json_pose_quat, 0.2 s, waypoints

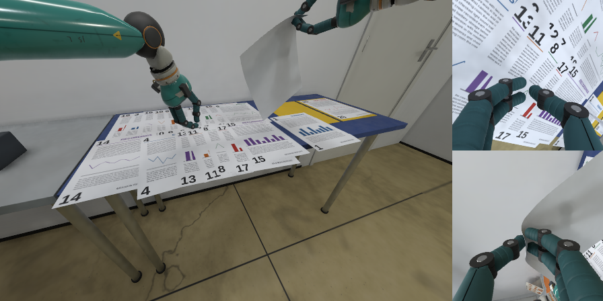R 725 -198 1102, 74 65 -17, -12 -12 -99, 0, tips 0 -9 147, 12 4 148, -12 5 148. L 644 102 845, 35 -24 -90, 77 -48 43, 3, tips 0 10 145, 12 -10 147, -12 -10 146. Base. Head 0 35. Camera 196 0 1043, 82 0 -57, 0 -100 0
{"right": {"position": [0.725, -0.198, 1.102], "rotation": [0.586, -0.698, 0.311, -0.268], "gripper": 0.000, "thumb": [0.000, -0.009, 0.147], "index": [0.012, 0.004, 0.148], "middle": [-0.012, 0.005, 0.148]}, "left": {"position": [0.644, 0.102, 0.845], "rotation": [0.194, 0.854, 0.473, 0.100], "gripper": 0.003, "thumb": [0.000, 0.010, 0.145], "index": [0.012, -0.010, 0.147], "middle": [-0.012, -0.010, 0.146]}, "base": [0.000, 0.000, 0.000], "head": [0.001, 0.611]}

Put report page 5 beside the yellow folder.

{"right": {"thumb": [0.000, -0.003, 0.145], "index": [0.012, -0.001, 0.146], "middle": [-0.012, 0.000, 0.146]}, "left": {"position": [0.644, 0.102, 0.844], "index": [0.012, -0.010, 0.146], "middle": [-0.012, -0.010, 0.147]}, "base": [0.008, -0.031, 0.024]}
